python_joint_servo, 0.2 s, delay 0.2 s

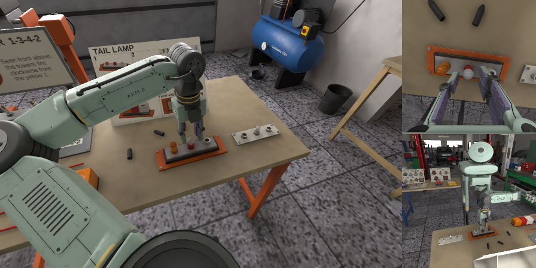R joints -47 99 74 119 -106 -98 94, 618 -100 890, 0 0 -100, 18 -98 0, 42. Torso joints 585. Base. Camera 233 -22 1315, 66 -19 -73, -28 -96 0
arm.servo_j([-0.817, 1.736, 1.300, 2.084, -1.846, -1.718, 1.646])
arm.gripper.move(0.042)
torso.move(0.585)
base.move(0.000, 0.000, 0.000)

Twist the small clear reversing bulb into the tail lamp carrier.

arm.servo_j([-0.631, 1.852, 1.312, 1.960, -1.930, -1.694, 1.290])
